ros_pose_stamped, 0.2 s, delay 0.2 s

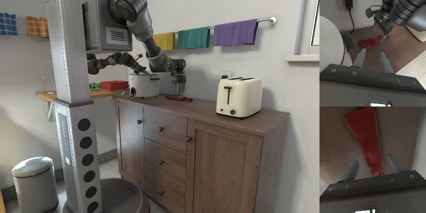R 632 -77 860, 2 0 -100, 100 -2 2, 83. L 488 87 986, 63 -54 -57, -64 -77 2, 40. Base. Camera -480 -952 1080, 70 68 -23, 69 -72 -1
right_pose: {position: {x: 0.6317, y: -0.0773, z: 0.8596}, orientation: {x: 0.715, y: 0.699, z: 0.006, w: 0.008}}
right_gripper: {position: 0.0831}
left_pose: {position: {x: 0.4878, y: 0.0865, z: 0.9864}, orientation: {x: 0.834, y: -0.294, z: 0.435, w: 0.168}}
left_gripper: {position: 0.0400}
base: {forward: 0.0000, left: 0.0000, turn_left: 0.000}

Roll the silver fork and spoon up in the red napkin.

right_pose: {position: {x: 0.6328, y: -0.0731, z: 0.8534}, orientation: {x: 0.715, y: 0.699, z: -0.003, w: 0.002}}
right_gripper: {position: 0.0837}
left_pose: {position: {x: 0.4804, y: 0.0909, z: 0.9889}, orientation: {x: 0.798, y: -0.365, z: 0.436, w: 0.199}}
